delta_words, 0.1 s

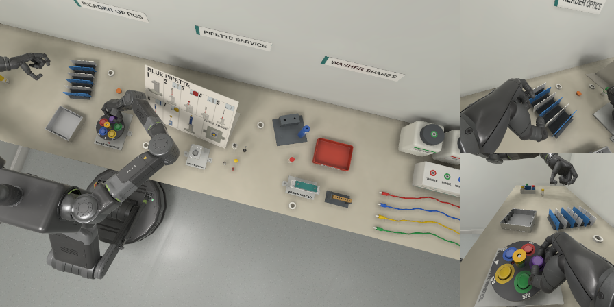R -555 1304 405, -32 82 -48, -84 0 55, 11, tips 17 28 107, 18 63 109, 7 44 63, -10 42 56, -22 41 51. L -831 1216 606, 61 74 -29, -42 0 -91, 28, tips 16 -17 106, 16 -77 108, 6 -44 74, -10 -40 66, -21 -40 59. Base. Camera 1357, 0 98 18, 100 0 0

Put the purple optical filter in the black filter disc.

R down 4 tipaway 0 close 11t500505498i501492496m500500500r500500500l500500500 L right 0 tipaway 0 open 1t500500500i500501500m500500500r500500500l500500500 B500500500
